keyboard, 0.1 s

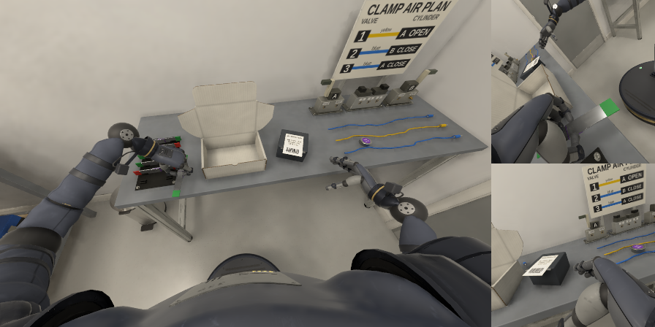R 314 507 321, -73 57 37, 33 -18 93, 96, tips 15 -12 123, 21 106 124, 4 106 125, -13 107 122, -28 104 102. L -245 530 328, 0 100 0, -100 0 -2, 11, tips 18 -28 107, 18 -64 108, 7 -45 64, -10 -41 57, -22 -41 52. Camera 1435, 0 81 58, 100 0 0

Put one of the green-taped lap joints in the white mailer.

L> d1 r2 w1 q1 x11
